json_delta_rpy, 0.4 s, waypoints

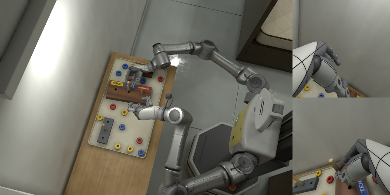R 774 -44 922, 19 83 -53, 97 -22 0, 0, tips 17 39 134, 18 62 135, 7 49 68, -11 46 60. L 662 133 1189, 58 -58 -57, -71 -71 0, 27, tips 15 -21 123, 16 -81 124, 7 -47 80, -11 -43 71. Camera 484 617 2517, 10 -36 -93, -95 -32 2

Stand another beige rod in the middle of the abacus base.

{"right": {"position": {"x": -0.9, "y": -0.5, "z": -6.6}, "rotation": {"roll": 0.7, "pitch": 1.1, "yaw": 0.0}, "thumb": {"thumb_x": 0.8, "thumb_y": 9.8, "thumb_z": -3.5}, "index": {"index_x": 1.3, "index_y": -9.2, "index_z": -3.4}, "middle": {"middle_x": 0.0, "middle_y": 0.0, "middle_z": -0.1}, "ring": {"ring_x": 0.0, "ring_y": 0.0, "ring_z": -0.1}}, "left": {"position": {"x": 0.0, "y": 0.2, "z": 0.0}, "rotation": {"roll": -0.1, "pitch": 0.0, "yaw": 0.0}, "thumb": {"thumb_x": 0.0, "thumb_y": -0.4, "thumb_z": 0.0}, "index": {"index_x": -0.7, "index_y": -1.3, "index_z": 0.2}, "middle": {"middle_x": 0.0, "middle_y": 0.0, "middle_z": 0.1}, "ring": {"ring_x": 0.0, "ring_y": -0.1, "ring_z": -0.6}}}
